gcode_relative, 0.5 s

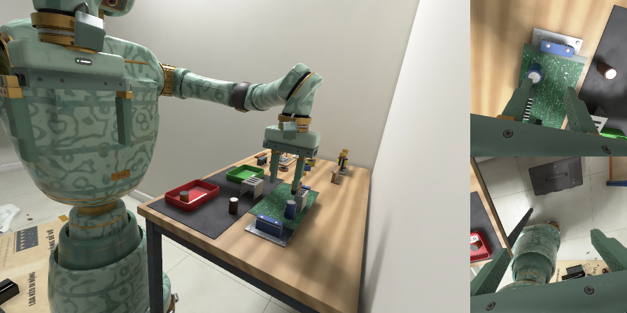R 426 -210 228, 0 0 -100, 0 -100 0, 110. L 622 113 121, -1 1 -100, -100 1 1, 44. Base. Camera 761 -361 316, -48 83 -29, 85 52 8

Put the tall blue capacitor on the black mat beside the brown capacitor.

T2 G91 G1 X18.4 Y4.1 Z-46.4
